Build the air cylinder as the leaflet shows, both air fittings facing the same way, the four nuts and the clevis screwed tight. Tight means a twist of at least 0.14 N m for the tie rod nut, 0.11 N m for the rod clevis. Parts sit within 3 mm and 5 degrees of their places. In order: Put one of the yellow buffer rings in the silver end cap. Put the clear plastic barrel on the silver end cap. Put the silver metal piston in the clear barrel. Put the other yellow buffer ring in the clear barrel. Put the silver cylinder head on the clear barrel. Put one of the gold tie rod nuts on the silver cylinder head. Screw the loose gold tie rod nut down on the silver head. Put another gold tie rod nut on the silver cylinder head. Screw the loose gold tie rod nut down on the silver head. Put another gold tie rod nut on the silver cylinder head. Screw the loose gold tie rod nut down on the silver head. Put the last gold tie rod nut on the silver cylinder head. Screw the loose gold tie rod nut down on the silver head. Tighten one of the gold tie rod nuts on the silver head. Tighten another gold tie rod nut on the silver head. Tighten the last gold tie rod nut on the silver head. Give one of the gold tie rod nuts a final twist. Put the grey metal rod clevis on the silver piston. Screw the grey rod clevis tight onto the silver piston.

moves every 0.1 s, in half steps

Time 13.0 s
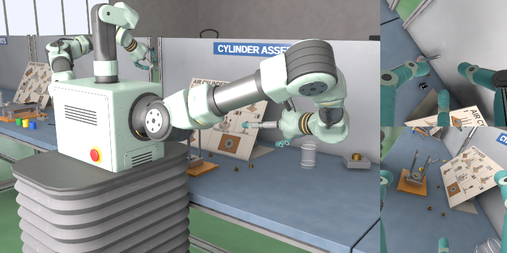C514 R557573549448517584585504552142t500418647i571541647m429541647e557522450 L454547730548561563539421546046t500531646i527485647m473485647e374527648

L466500521494476496500
L480498514496484498500
L488498506
hold
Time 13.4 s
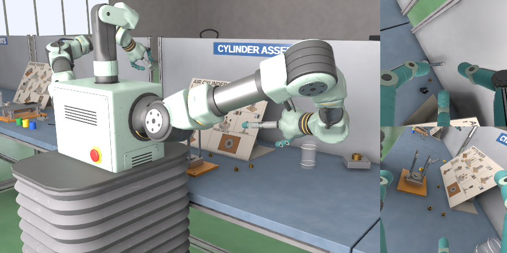C514 R557573549448517584585504552142t500418647i571541647m429541647e557522450 L450547733543562566534421552046t500531646i527485647m473485647e374528648

hold
hold
L498522498
L498552498
L498590498
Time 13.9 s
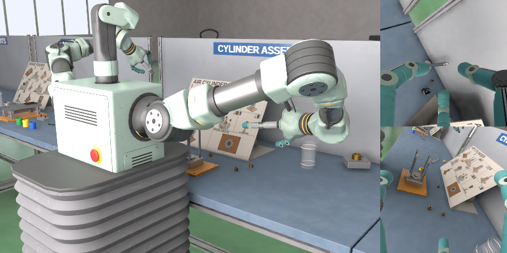C514 R557573549448517584585504552142t500418647i571541647m429541647e557522450 L450553733543562566534421552046t500531646i527485647m473485647e373529648

L498616498
L498632498
L498640498
L500640498
